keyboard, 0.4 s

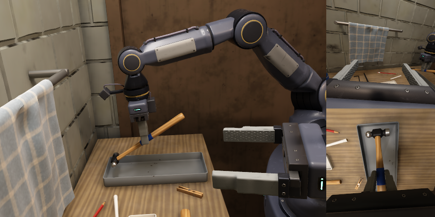R -70 352 757, 9 100 1, -3 0 100, 20. L 78 199 360, -95 7 30, 30 -4 95, 110. Camera 468, -2 33 94, 100 5 0

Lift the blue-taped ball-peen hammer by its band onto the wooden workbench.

R> a5 r30 l2 x20
